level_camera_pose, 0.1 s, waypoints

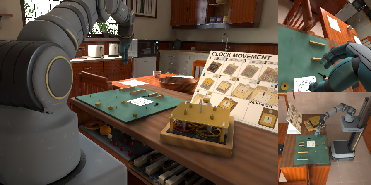R -67 112 943, 0 100 0, 2 0 100, 40, tips 13 13 104, 20 66 105, 6 66 105. Base. Camera 323, 0 26 97, 100 -1 0
R483528486500600500502500600040t500500500i500500500m500500500 B500500500

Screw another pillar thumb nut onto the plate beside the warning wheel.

R483537486500600500502500600040 B500501500
